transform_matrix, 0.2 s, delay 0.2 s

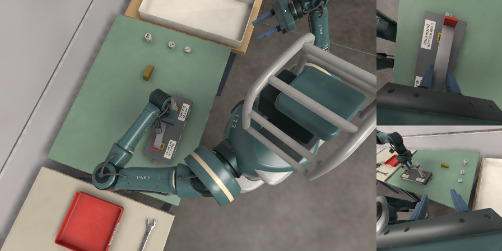R 339 -297 293, 39 74 -55, 89 -46 1, 54. L 328 205 111, -11 15 -98, 86 51 -2, 28. Base. Camera 88 266 1027, 18 -15 -97, -64 -76 0
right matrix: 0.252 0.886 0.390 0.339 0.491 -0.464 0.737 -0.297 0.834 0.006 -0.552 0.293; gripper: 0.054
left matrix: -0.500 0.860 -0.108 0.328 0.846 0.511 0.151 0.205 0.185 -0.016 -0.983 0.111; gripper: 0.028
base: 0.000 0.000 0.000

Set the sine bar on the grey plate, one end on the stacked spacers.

left matrix: -0.500 0.859 -0.112 0.327 0.846 0.512 0.149 0.203 0.185 -0.021 -0.982 0.107; gripper: 0.017
